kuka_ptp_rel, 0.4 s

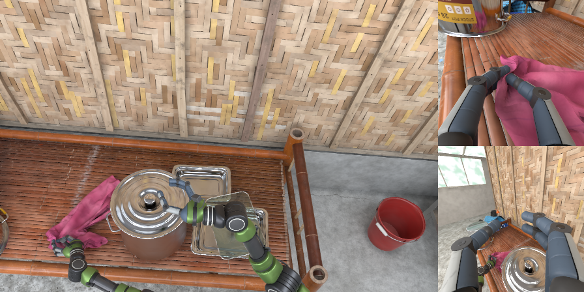R joints -59 109 36 41 -60 66, 450 495 694, 59 81 4, 81 -59 0, 35, tips 0 -27 146, 12 26 147, -12 26 146. L joints 67 69 22 65 -50 34, 507 1024 43, 41 81 -42, 89 -45 0, 0, tips 0 -1 144, 12 -10 150, -12 -18 144. Torso joints 10. Camera -176 384 1783, 60 -3 -80, 4 -100 7

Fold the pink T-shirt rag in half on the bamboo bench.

R: GRIP(34.8)
L: PTP_REL {A1 0.00, A2 -0.56, A3 1.12, A4 -0.42, A5 -0.24, A6 0.67}
